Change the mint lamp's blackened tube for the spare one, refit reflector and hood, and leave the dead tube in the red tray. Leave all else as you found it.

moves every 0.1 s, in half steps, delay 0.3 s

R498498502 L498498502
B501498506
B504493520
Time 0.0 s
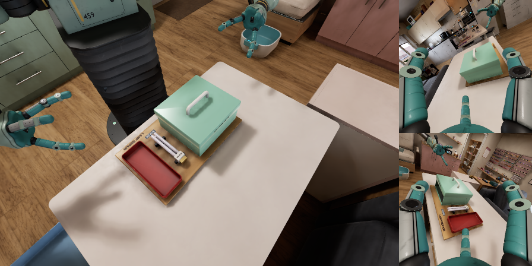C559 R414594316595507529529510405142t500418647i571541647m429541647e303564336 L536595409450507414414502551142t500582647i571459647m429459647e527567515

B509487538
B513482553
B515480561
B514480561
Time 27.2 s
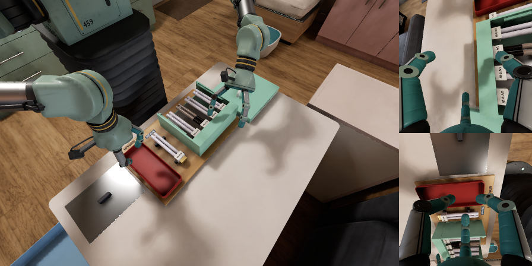C559 R449619312500600501482499598045t500470647i527516647m473515646e383543299 L524622338477571433405500532123t500570647i560465647m440465647e525565446

R565494579500546500500
R565496579500546500500
R565500579500546500500
R567500577498544498500 L498496502
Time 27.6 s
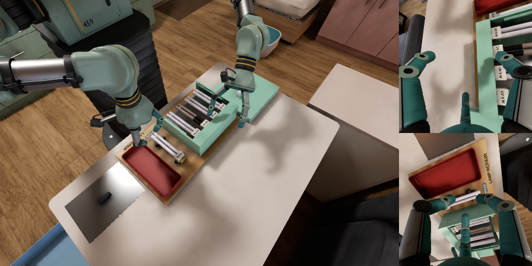C559 R461617325500600501510499599045t500470647i527516647m473515646e397543303 L524622338477571433405500532123t500570647i560465647m440465647e525565446

R565502577498544498500
R565502577500544498500
R563502575500544500500
R558502569500540500500
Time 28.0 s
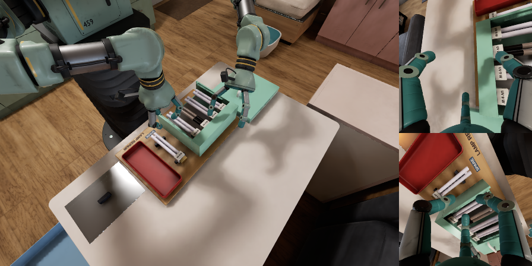C559 R473617339500600500537500593045t500470647i527516647m473515646e412545310 L524622339477571433405500532123t500570647i560465647m440465647e525565446

R543502555500532500500
R529500538500522498500
R514498519
hold
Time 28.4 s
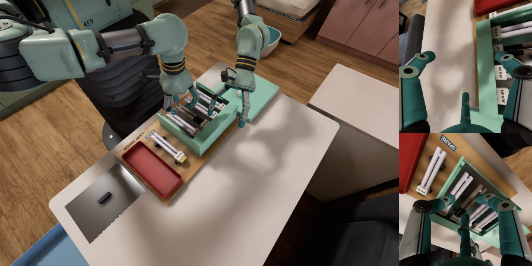C559 R484618351499600500560500580045t500470647i527516647m473515646e425547319 L524622339477571433405500532123t500570647i560465647m440465647e525565446

hold
hold
hold
hold
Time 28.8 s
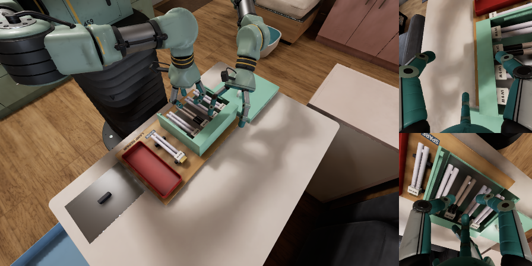C559 R487618355500600500565500576045t500470647i527516647m473515646e427548320 L524622339477571433405500532123t500570647i560465647m440465647e525565446

hold
R496508500 L498506500
R496522500 L498514500
R498538500 L498520500
R498546500 L498520500
R498544500 L498518500
R496540500500502500500 L496518500
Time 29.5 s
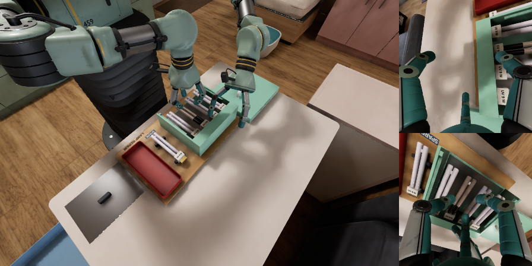C559 R487621355500600500565500576045t500470647i527516647m473515646e427550320 L524624339477571433405500532123t500570647i560465647m440465647e524566446

R498534500 L496516500
R498528500t500504500i495497499m503498500 L496516500
R498520500t500512500i489493499m510494500 L500510498
R498510500t500512500m510494500
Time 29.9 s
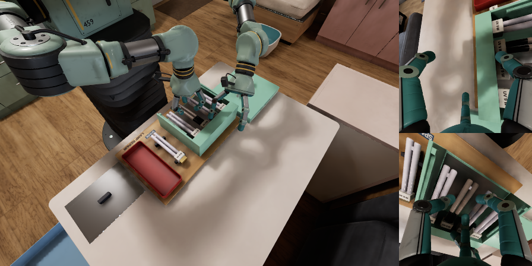C559 R487629355500600500565500576045t500470647i527516647m473515646e428555320 L524627339477571433405500532123t500570647i560465647m440465647e524569446

Rt500503498i496497498m504498498 L500500498
Rt500518490i479487487m521487487
Rt500532479i464478469m536478469
Rt500539473i459474459m540475460
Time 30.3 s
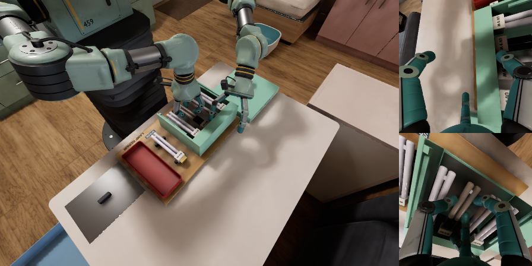C559 R487632355500600500566500575032t500475648i520513647m479513648e428557320 L525629338477571433405500532124t500570647i560465647m440465647e524570445

Ri469476467m531477468 Lt500499500
Rt500540473i472476469m529476470
Rm529476469
R496496500
